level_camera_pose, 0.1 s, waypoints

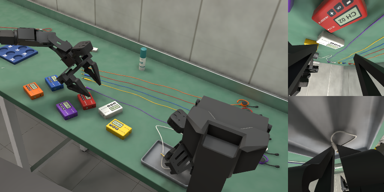R 120 640 543, -49 75 45, -67 1 -74, 5. L -120 588 774, 68 69 -25, 41 -8 91, 64. Camera 659, 5 62 78, 100 -8 0
R530660386451575545433501426005 L470647443568569475541492591064

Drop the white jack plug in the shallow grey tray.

R530660386451575544434501425000 L465649453567571478537495593064
